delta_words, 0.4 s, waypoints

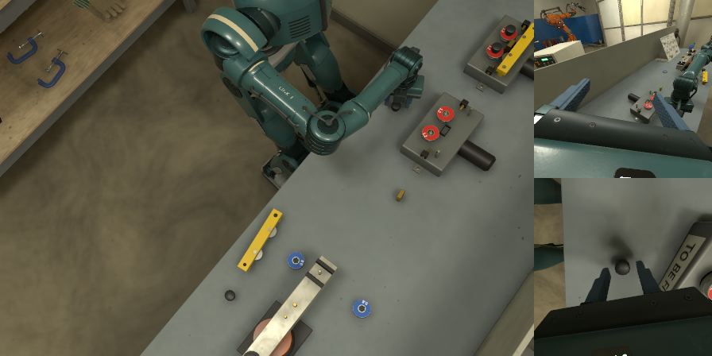R 222 1402 762, 0 100 0, 98 0 -20, 46. L 435 1063 958, 8 16 -98, -94 34 -2, 110. Base. Camera 1438, -10 93 36, 99 11 0

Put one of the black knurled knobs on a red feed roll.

R left 1 down 14 away 1 tipaway 0 close 9 L right 0
